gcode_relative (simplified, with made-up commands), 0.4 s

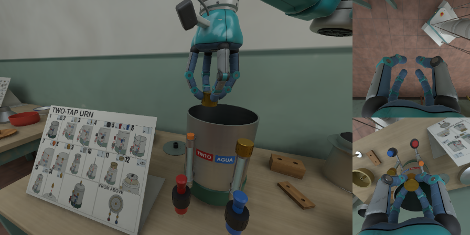R 344 -237 347, -1 0 -100, 90 -43 -1, 23, tips 0 -19 123, 20 0 123, 0 17 123, -17 0 123. L 354 353 332, 0 -1 -100, -10 -100 1, 30, tips 0 22 123, 22 0 123, 0 -22 123, -22 0 123. Base. Camera 156 -47 394, 80 -48 -35, -51 -86 0

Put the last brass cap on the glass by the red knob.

T1 G91 G1 X22.5 Y21.6 Z-41.5 A-0.1 B0.0 C6.9 S8.0
T2 G91 G1 X0.0 Y0.0 Z0.0 A0.0 B0.0 C0.0 S30.4
